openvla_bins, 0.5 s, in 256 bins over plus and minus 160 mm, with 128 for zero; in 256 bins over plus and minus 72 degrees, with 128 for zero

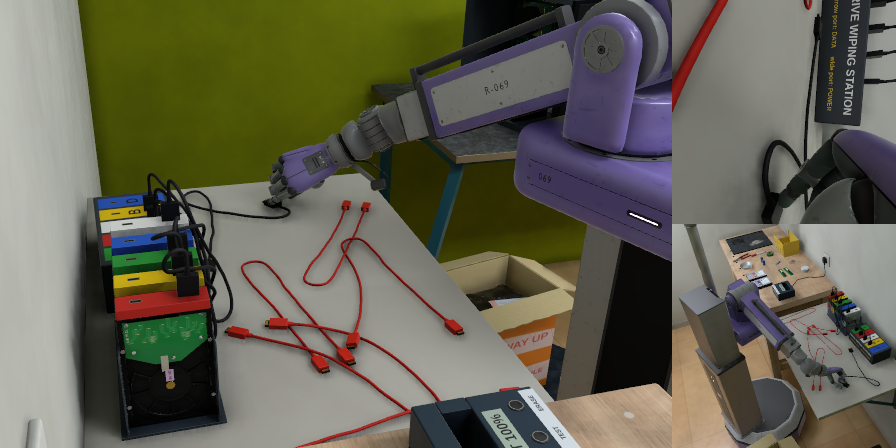R -100 -51 1463, -51 37 78, -73 29 -62, 13, tips 15 25 122, 15 71 123, 6 36 87, -8 31 79, -18 33 71. Base. Camera 604, 2 -90 -43

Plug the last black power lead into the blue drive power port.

129 121 124 129 128 127 40 128 128 128 128 128 128 128 128 128 128 128 128 128 128 128 128 128 128
